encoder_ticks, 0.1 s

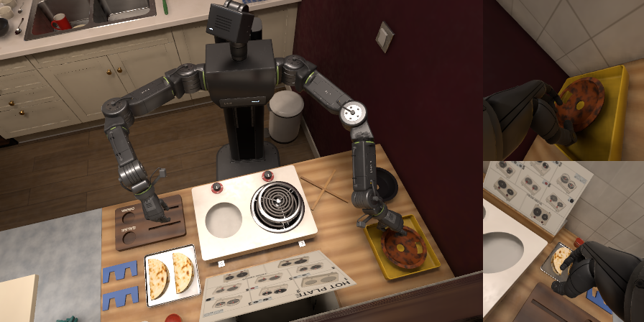R joints 100 58 -93 85 96 -63 20, 601 -287 1062, -12 18 -97, 98 20 -9, 14, tips 13 21 104, 13 58 105, 5 37 63, -8 34 56, -18 33 50. L joints 93 41 -120 51 53 -58 93, 680 507 932, 14 22 -97, -48 -84 -26, 19, tips 14 -17 91, 14 -61 92, 5 -37 62, -8 -34 55, -18 -33 49. Torso joints 715. Base. Camera 968 10 2030, -50 -3 -87, 5 100 -6
3186,2707,995,3011,3138,1336,2272,14,13,21,104,13,58,105,5,37,63,-8,34,56,-18,33,50,3102,2518,679,2632,2649,1384,3111,19,14,-17,91,14,-61,92,5,-37,62,-8,-34,55,-18,-33,49,715,0,0,2048

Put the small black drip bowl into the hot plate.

3186,2706,995,3010,3137,1336,2272,13,13,21,104,13,58,105,5,36,63,-8,34,56,-17,33,50,3113,2523,683,2640,2652,1374,3100,20,14,-17,91,14,-61,92,5,-37,62,-8,-34,55,-17,-33,50,715,0,0,2048
